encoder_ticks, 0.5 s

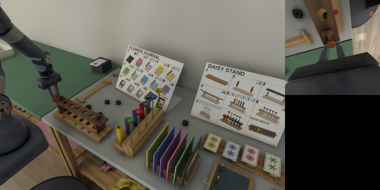R joints -22 31 114 3 35 -71, 366 131 118, 0 3 -100, -100 0 0, 25. Torso joints 548. Base. Camera -54 -744 727, 66 45 -60, 55 -84 -2
1798,2396,3344,2083,2447,1242,25,548,0,0,2048

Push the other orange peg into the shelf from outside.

1776,2400,3334,2082,2452,1264,25,548,0,0,2048
